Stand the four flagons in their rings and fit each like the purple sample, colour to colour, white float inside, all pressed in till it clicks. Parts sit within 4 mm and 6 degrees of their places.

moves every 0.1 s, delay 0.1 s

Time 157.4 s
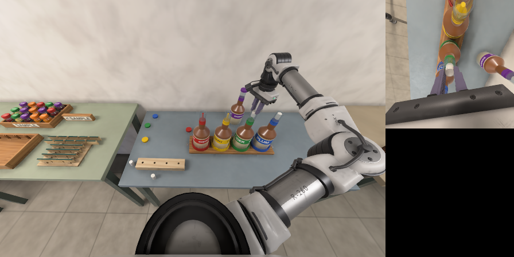C548 R576606374500600500460500591020e580563284 E500548

hold
hold
R500500500500500500508
hold
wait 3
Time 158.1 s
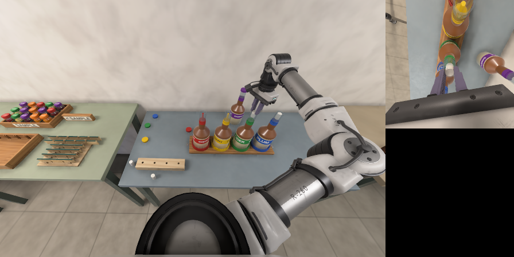C548 R576607374500600500460500591020e580563285 E500548

hold
hold
hold
R495493498
R488486495
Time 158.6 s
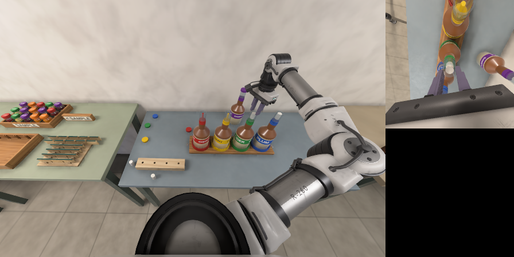C548 R576606374500600500460500591028e580563285 E500548

R475483489
R462485484
R453489481
R449494480500499500503
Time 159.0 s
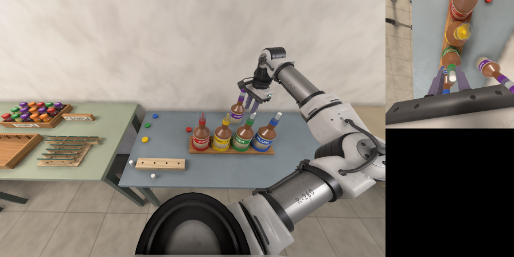C548 R563600369500600500459500591028e580560282 E500548

R449502479
R449510479500498501504
R451519480500498501500
R454525481499498501500
